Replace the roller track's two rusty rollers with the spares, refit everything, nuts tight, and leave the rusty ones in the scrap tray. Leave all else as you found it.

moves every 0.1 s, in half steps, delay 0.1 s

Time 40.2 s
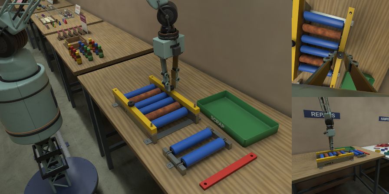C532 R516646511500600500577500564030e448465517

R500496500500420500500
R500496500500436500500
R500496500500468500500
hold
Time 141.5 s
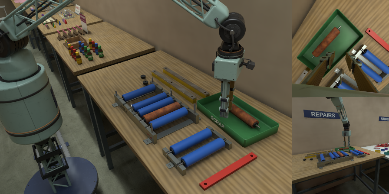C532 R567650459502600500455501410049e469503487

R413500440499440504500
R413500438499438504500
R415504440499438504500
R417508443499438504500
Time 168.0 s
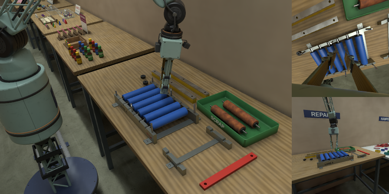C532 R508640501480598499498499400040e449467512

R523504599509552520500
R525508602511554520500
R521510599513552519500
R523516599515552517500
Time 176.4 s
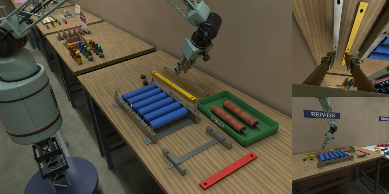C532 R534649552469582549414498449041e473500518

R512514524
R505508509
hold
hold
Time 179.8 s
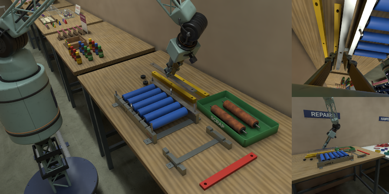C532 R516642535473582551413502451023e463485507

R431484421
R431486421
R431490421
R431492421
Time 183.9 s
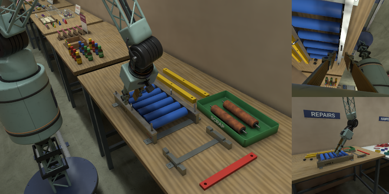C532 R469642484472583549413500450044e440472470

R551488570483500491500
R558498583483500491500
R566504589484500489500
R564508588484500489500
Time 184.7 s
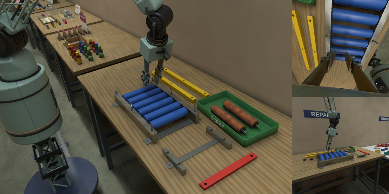C532 R495642519484595525413498450045e444463506

R562522586484500487500
R562524586484502485500
R564530586484502485500
R560534584484500487500
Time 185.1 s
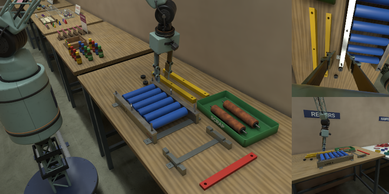C532 R510648540492599511413498450045e450467530

R551538570484500487500
R537538553486500487500
R523530530492500488500
R510524512497500493500
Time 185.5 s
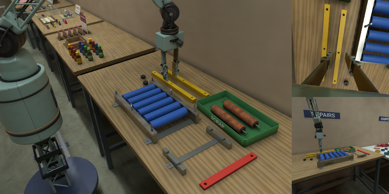C532 R519655552498600500413498450045e454472542

R502514500
hold
hold
hold
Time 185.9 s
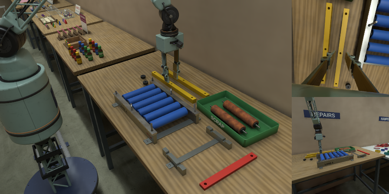C532 R519657552500600500413500450045e455474544

hold
hold
R502516498
R502532498
R502538498
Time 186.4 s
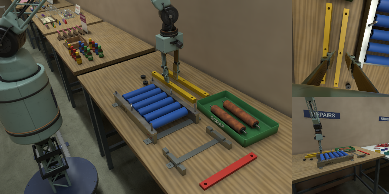C532 R519658552500600500413500450045e456475544

R500532500
R498524500
R500518500
R500510500
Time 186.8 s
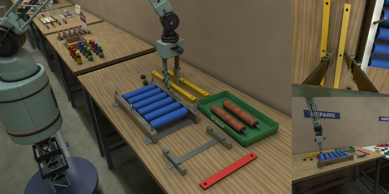C532 R520665552500600500413500450045e459480544

hold
hold
R500498500500500500460
R500500500500500500460
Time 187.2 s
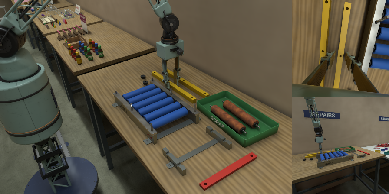C532 R520667552500600500413500450045e460481545

R500500500500500500460
R500500500500500500460
R500500500500500500468
hold
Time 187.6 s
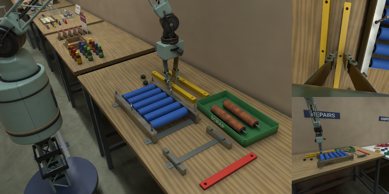C532 R520667552500600500413500450024e460481545

hold
hold
R500492500
R500480498
R498452486
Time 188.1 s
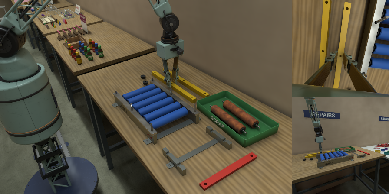C532 R520666552500600500413500450023e460480544

R497428469
R495418446
R494426430
R494438418
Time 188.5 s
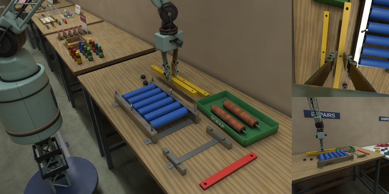C532 R519651544501600500413501450023e453470539

R493448411
R492458405
R493466403
R494480416
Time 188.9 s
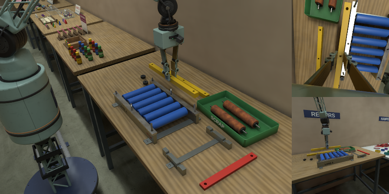C532 R517640524500600501413501450023e446462526

R495494434
R497506459
R499512482
R501510494
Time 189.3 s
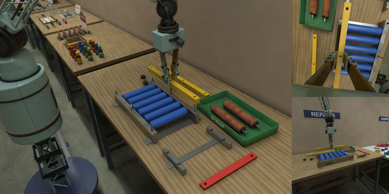C532 R516639511500600501413500450023e444461517

hold
hold
hold
R498502502
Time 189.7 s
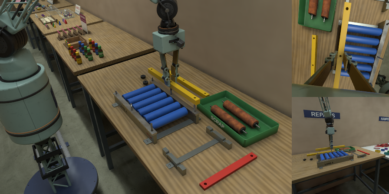C532 R516640511500600500413500450023e445462517

R498506502
R500514500
R500524500
R500534500
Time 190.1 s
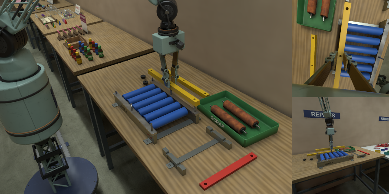C532 R516643511500600500413500450023e446463517

R500542500
R500540500
R500530500
R500514500
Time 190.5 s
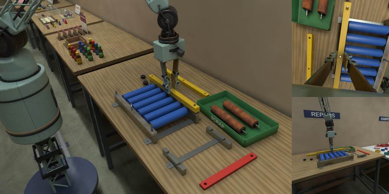C532 R516651511500600500413500450023e450468517

hold
hold
R500502500500500500516
hold
hold
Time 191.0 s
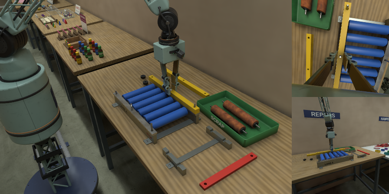C532 R516652511499600500413500450023e451469517

hold
hold
hold
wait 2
R500484500
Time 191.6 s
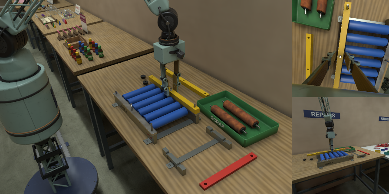C532 R516653511500600500413500450040e452469517

R500466500
R500454500
R501456504500500500504
R509466520
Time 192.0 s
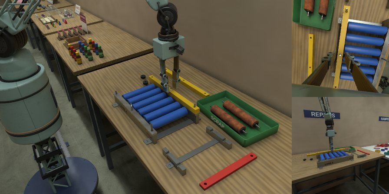C532 R516646511500600500413500450040e448465517

R515478539
R528496562
R535508581
R539516590
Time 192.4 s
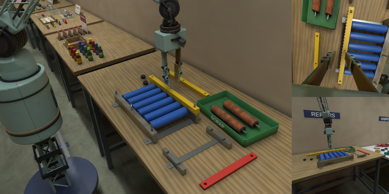C532 R519641519500600500413500450044e447464522

R537522590
R537524588
R537530588
R538534586
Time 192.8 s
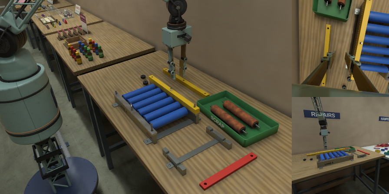C532 R528645538499600499413499450044e453470535

R533536581
R529536566
R522534549
R512526526
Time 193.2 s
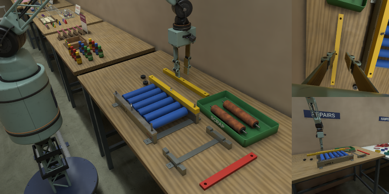C532 R535653556498600499413498450044e459480546

R504518513
R502510502
hold
hold
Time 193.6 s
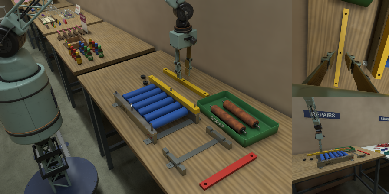C532 R537657560499600500413499450044e461483548

hold
R500516500
R502530498
R502538498
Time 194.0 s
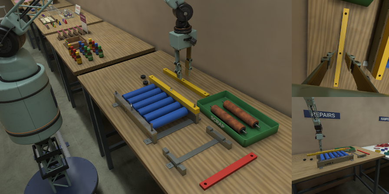C532 R537658559500600500413500450044e462484548

R500532500
R500524500
R500518500
hold
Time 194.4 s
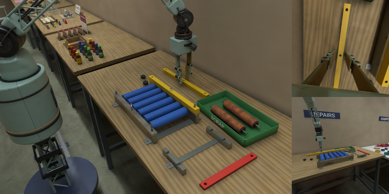C532 R537665559499600500413500450044e465488548

hold
hold
R500500500500500500460
R500500500500500500460
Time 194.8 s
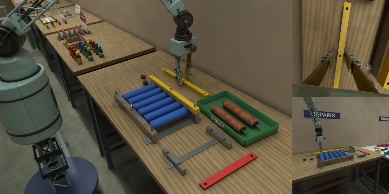C532 R537667559500600500413500450044e465489548

R500500500500500500460
hold
R500500500500500500465
hold
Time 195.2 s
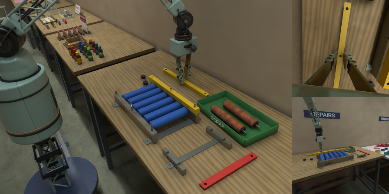C532 R537667559500600500413500450024e465489548

hold
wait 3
R500492500
R498480498
R492452490
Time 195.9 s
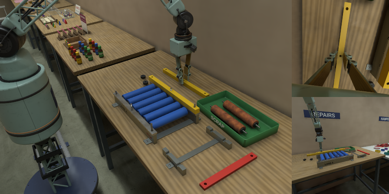C532 R537666559500600500413500450023e465489548

R479428478
R463420459
R449430442
R441444433
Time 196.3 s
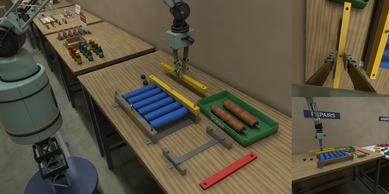C532 R533653554501600500413501450023e458477544

R434452427
R432462423
R431468421
R431474421
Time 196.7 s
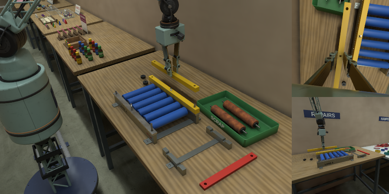C532 R517641537502600501413502450023e444461532

R429478420
R429482420
R427486420
R429488419
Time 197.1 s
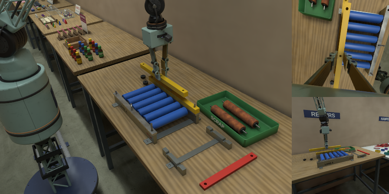C532 R503637522501600501413502450023e437454524

R427490418
R429494419
R429498419
R427502418
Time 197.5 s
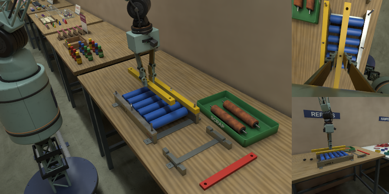C532 R487635505501600501413502450023e428448513

R428508422
R441514433
R453516445
R469518466
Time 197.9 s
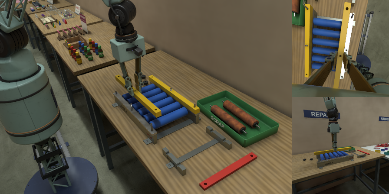C532 R473637488501600501413502450023e423446501

R484516485
R497510495
hold
hold
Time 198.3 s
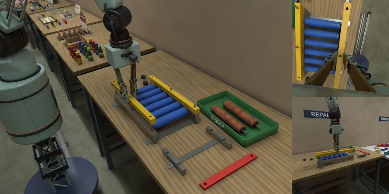C532 R468640484500600500413500450023e423447498

R500502498
R500506498
R500516500
R500524500
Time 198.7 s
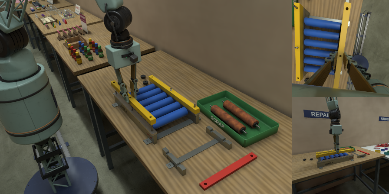C532 R468641483500600500413500450023e424448498

R500534500
R500540500
R500540500
R500530500
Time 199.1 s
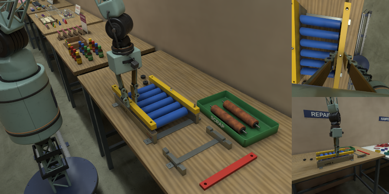C532 R468648484499600500413500450023e430453496

R498514500
R500504500
R500502500
hold
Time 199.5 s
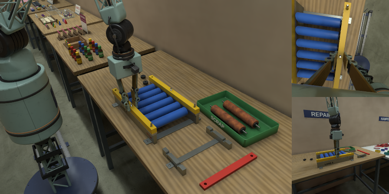C532 R468652483500600500413500450024e433456495

R500502500500500500516
hold
hold
hold
hold
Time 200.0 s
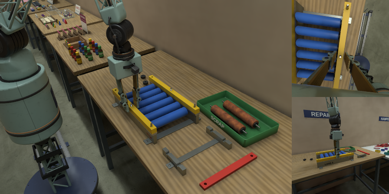C532 R468652483500600500413500450040e433456495

hold
R500484500
R500468500
R500456500
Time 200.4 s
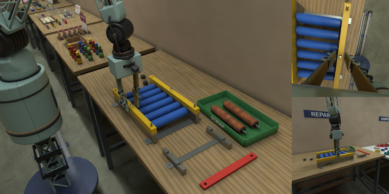C532 R468650483500600500413500450040e432455495

R502456498500496500507
R517458485500484500500
R532464469500470500500
R556478449500464500500
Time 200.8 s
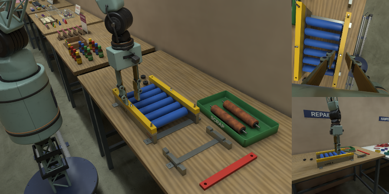C532 R471641481500600500418500443047e425449497

R573490434500462500500
R582502425500462500500
R580508425500464500500
R580510425498464498500
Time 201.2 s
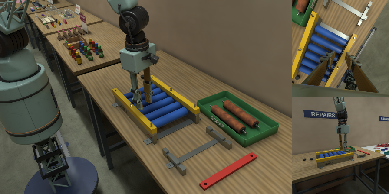C532 R486639467499600501437500422047e428453490

R580514425496464497500
R582516425496462497500
R583518423497462495500
R581518423497464495500
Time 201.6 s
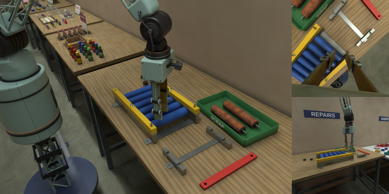C532 R504641450498600501462501408047e436463481

R580520425497464495500
R582522427497462495500
R580524425497462495500
R580524425497464495500
